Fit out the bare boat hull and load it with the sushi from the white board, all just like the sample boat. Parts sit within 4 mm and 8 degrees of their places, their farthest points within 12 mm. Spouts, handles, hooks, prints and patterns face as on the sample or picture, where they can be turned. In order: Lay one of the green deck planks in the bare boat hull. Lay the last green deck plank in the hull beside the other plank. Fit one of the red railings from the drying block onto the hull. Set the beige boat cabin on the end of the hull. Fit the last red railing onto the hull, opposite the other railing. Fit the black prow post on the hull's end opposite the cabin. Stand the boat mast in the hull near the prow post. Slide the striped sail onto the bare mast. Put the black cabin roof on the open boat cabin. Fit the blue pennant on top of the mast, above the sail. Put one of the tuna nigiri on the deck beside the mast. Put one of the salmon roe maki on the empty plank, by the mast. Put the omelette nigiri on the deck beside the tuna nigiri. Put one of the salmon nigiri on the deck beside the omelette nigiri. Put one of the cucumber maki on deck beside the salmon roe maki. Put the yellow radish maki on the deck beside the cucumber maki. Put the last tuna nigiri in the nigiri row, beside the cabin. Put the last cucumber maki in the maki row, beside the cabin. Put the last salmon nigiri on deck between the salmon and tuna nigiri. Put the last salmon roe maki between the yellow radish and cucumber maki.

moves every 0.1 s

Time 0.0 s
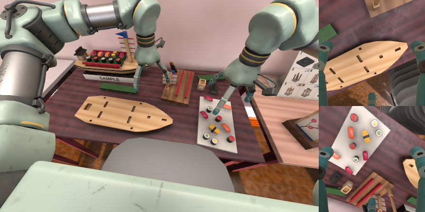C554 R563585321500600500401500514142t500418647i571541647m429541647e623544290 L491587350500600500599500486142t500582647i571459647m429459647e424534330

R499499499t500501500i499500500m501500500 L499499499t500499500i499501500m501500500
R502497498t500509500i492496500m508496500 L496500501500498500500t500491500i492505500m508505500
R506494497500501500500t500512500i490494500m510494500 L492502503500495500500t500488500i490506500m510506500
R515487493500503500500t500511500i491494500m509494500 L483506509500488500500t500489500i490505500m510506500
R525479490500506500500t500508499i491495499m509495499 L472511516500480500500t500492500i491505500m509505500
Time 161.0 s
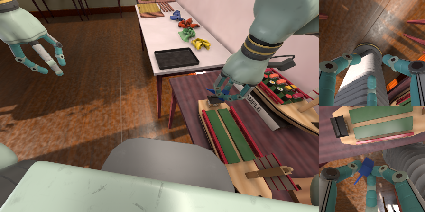C554 R554572313505600508447509416014t500471649i507503646m493503648e617537296 L417560332500600500520500598046t500531646i527484647m474484647e371530287

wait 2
R502499498
R503499497
hold
R502499498
hold
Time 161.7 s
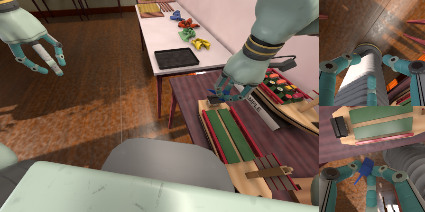C554 R555573313505600508447509416014t500471649i507503646m493503648e617537295 L417560332500600500520500598046t500531646i527484647m474484647e371530287

hold
B500500498
B501502491
B502504481
B503507469
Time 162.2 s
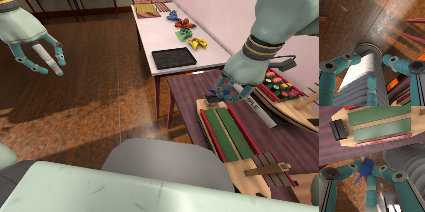C554 R555572313505600508447509416014t500471649i507503646m493503648e616537297 L417560332500600500520500598046t500531646i527484647m474484647e371530286

B504509458
B505511448
B506512440
B507514432
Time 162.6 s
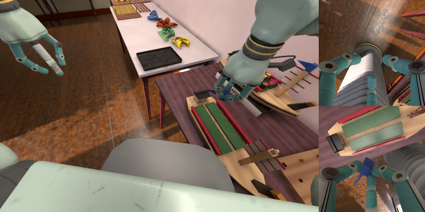C554 R555573313505600508447509416014t500471649i507503646m493503648e616537298 L417560332500600500520500598046t500531646i527484647m474484647e371530283

B507516425
B508517420
B508517417
B509517416
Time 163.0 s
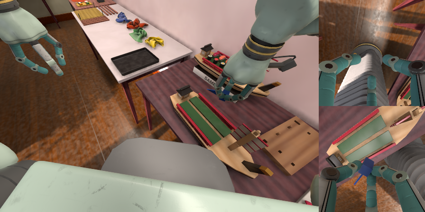C554 R555572313505600508447509416014t500471649i507503646m493503648e616537299 L417560332500600500520500598046t500531646i527484647m474484647e371530283

B509517415
B509517417
B508516419
B507515424
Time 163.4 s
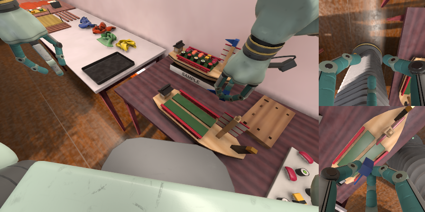C554 R555573313505600508447509416014t500471649i507503646m493503648e617537295 L417560332500600499520500598046t500531646i527484647m474484647e371530287

B507514430
B506513438
B505512446
B504510455
